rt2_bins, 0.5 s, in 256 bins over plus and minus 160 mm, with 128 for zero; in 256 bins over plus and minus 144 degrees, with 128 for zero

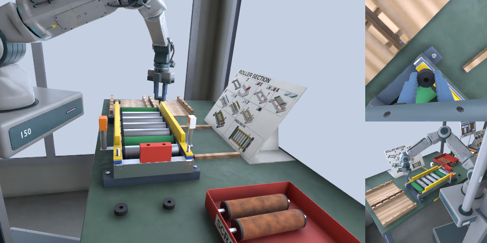R 412 429 110, 0 1 -100, 96 -29 0, 27. Base. Camera 601 -544 367, -7 94 -34, 99 11 9

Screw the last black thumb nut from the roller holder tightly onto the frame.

0 127 127 126 128 128 119 205 128 128 128
